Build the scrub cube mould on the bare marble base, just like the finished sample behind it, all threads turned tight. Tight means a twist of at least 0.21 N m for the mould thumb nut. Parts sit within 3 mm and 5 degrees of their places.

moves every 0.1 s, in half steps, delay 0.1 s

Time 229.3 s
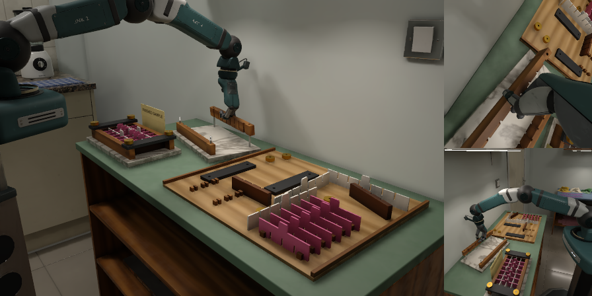C520 R498589580467581549528558423000t549558612i518545619m505540610e439498524

hold
R498500502
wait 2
R500500500
R502500498
hold
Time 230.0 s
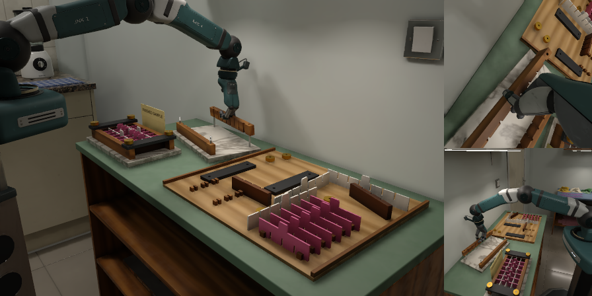C520 R498589581467581548528557423000t549558612i518545619m505540610e439498524

hold
R500498502
hold
hold
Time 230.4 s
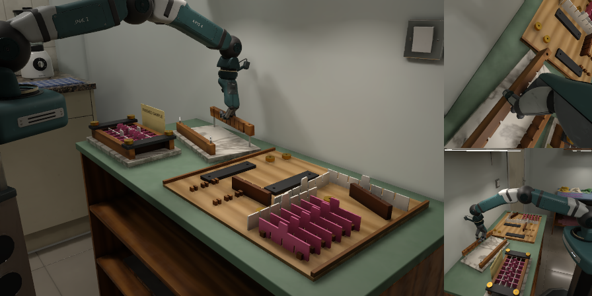C520 R498589581467581548528557423000t549558612i518545619m505540610e439499524

hold
R498500500
hold
hold
hold
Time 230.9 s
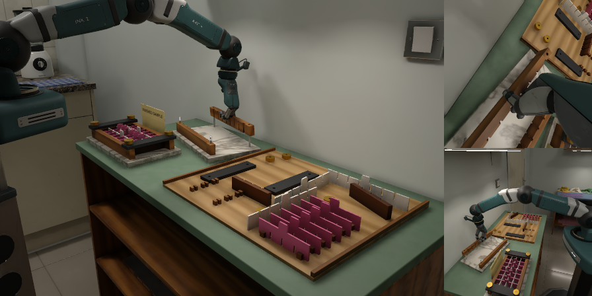C520 R498589581467581549528557423000t549558612i518545619m505540610e439498524

R500500500
R500502500
R500504500
R500504500
R500504500
R500504500
